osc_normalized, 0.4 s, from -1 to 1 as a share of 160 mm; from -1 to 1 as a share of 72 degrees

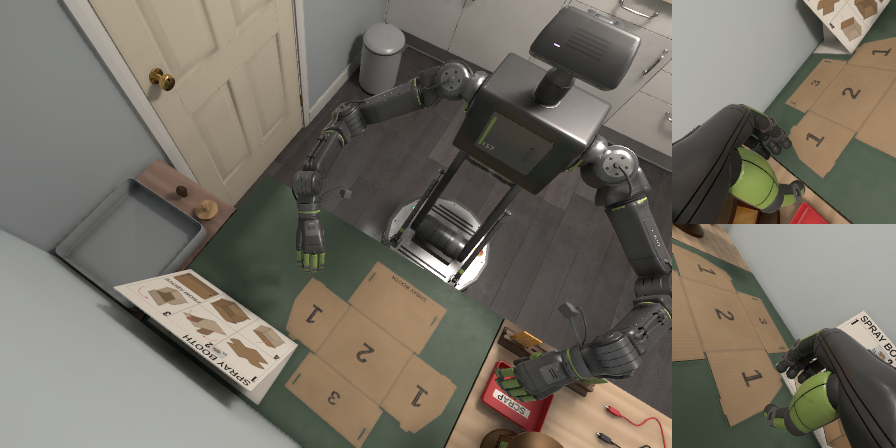R 608 -247 152, 26 17 -95, 67 68 31, 39, tips 15 20 124, 21 73 126, 4 74 125, -12 74 122, -27 76 109. L 560 293 247, 4 -15 -99, -89 44 -10, 39, tips 15 -19 124, 21 -73 126, 4 -74 125, -12 -74 122, -27 -76 109. Base. Camera 860 -14 1177, -33 -23 -91, -62 79 3

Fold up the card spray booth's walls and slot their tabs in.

[0.149, 0.008, -0.198, 0.004, -0.001, -0.003, 0.47, 0.006, 0.074, -0.018, 0.000, -0.068, -0.012, 0.000, -0.044, -0.006, 0.000, -0.018, 0.000, -0.001, 0.002, -0.001, 0.244, -0.046, -0.421, -0.021, -0.070, -0.127, 0.45, 0.006, -0.058, -0.012, 0.000, 0.067, -0.006, 0.000, 0.038, -0.006, 0.000, 0.025, 0.000, 0.001, -0.002, -0.001, 0.000, 0.000, 0.000]
